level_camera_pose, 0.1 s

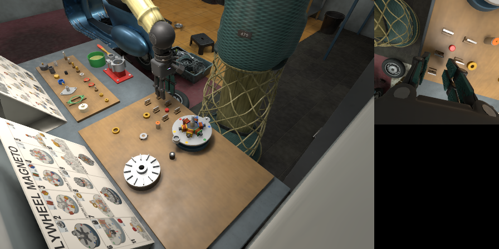R -71 576 711, 0 100 -1, -70 0 -71, 40. Base. Camera 655, 2 74 67, 100 -3 0
R482644428500600499430500429040 B500500500

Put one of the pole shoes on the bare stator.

R482647428500600500426500433040
